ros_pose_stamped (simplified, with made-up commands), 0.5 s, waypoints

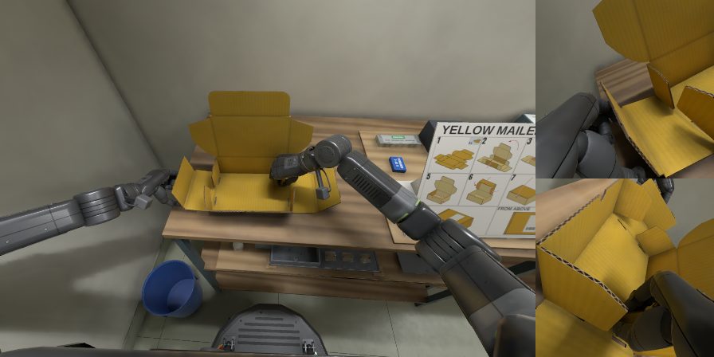R 500 -30 839, 26 3 -97, 5 100 4, 0, tips 16 40 124, 19 53 126, 5 51 124, -13 50 120, -27 52 109. L 453 278 848, 22 -37 -90, -95 11 -28, 38, tips 15 -10 124, 15 -84 126, 6 -43 74, -10 -40 66, -22 -39 60. Base. Head 2 50. Camera 76 4 1401, 62 2 -79, 3 -100 0
right_pose: {position: {x: 0.5003, y: -0.0300, z: 0.8388}, orientation: {x: 0.028, y: 0.991, z: 0.018, w: 0.129}}
right_gripper: {position: 0.0000}
right_thumb: {thumb_x: 0.0158, thumb_y: 0.0401, thumb_z: 0.1241}
right_index: {index_x: 0.0193, index_y: 0.0532, index_z: 0.1255}
right_middle: {middle_x: 0.0047, middle_y: 0.0511, middle_z: 0.1239}
right_ring: {ring_x: -0.0126, ring_y: 0.0497, ring_z: 0.1204}
right_little: {little_x: -0.0269, little_y: 0.0520, little_z: 0.1089}
left_pose: {position: {x: 0.4534, y: 0.2781, z: 0.8480}, orientation: {x: 0.631, y: -0.743, z: 0.219, w: 0.037}}
left_gripper: {position: 0.0385}
left_thumb: {thumb_x: 0.0148, thumb_y: -0.0101, thumb_z: 0.1242}
left_index: {index_x: 0.0146, index_y: -0.0838, index_z: 0.1258}
left_middle: {middle_x: 0.0062, middle_y: -0.0434, middle_z: 0.0741}
left_ring: {ring_x: -0.0099, ring_y: -0.0403, ring_z: 0.0660}
left_little: {little_x: -0.0216, little_y: -0.0388, little_z: 0.0601}
base: {forward: 0.0000, left: 0.0000, turn_left: 0.000}
head: {pan: 0.030, tilt: 0.881}

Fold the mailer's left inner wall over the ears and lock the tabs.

right_pose: {position: {x: 0.4994, y: -0.0330, z: 0.8196}, orientation: {x: 0.025, y: 0.992, z: 0.008, w: 0.124}}
right_thumb: {thumb_x: 0.0177, thumb_y: 0.0618, thumb_z: 0.1150}
right_index: {index_x: 0.0200, index_y: 0.0392, index_z: 0.1201}
right_middle: {middle_x: 0.0049, middle_y: 0.0486, middle_z: 0.1231}
right_ring: {ring_x: -0.0119, ring_y: 0.0498, ring_z: 0.1202}
left_pose: {position: {x: 0.4501, y: 0.2644, z: 0.8565}, orientation: {x: 0.654, y: -0.692, z: 0.302, w: -0.043}}
left_gripper: {position: 0.0382}
left_thumb: {thumb_x: 0.0151, thumb_y: -0.0099, thumb_z: 0.1245}
left_index: {index_x: 0.0153, index_y: -0.0841, index_z: 0.1257}
left_middle: {middle_x: 0.0062, middle_y: -0.0435, middle_z: 0.0739}
left_ring: {ring_x: -0.0102, ring_y: -0.0397, ring_z: 0.0666}
left_little: {little_x: -0.0214, little_y: -0.0388, little_z: 0.0601}
base: {forward: 0.0000, left: 0.0001, turn_left: 0.001}
